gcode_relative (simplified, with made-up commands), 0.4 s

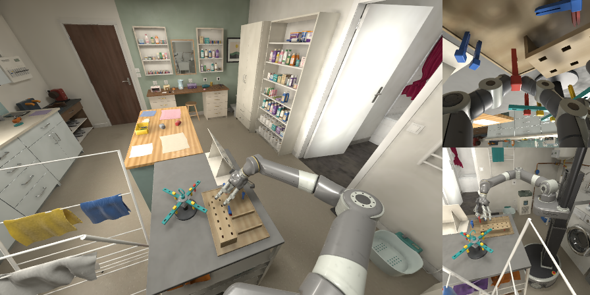R 624 219 1000, 8 51 -86, -97 23 4, 7, tips 0 -17 174, 30 95 175, 0 13 177, -30 96 176. Base. Camera 27 169 1738, 80 12 -58, 14 -99 0

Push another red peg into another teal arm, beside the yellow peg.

G91 G1 X-81.2 Y58.8 Z33.7 A0.4 B-0.7 C-5.9 S0.0
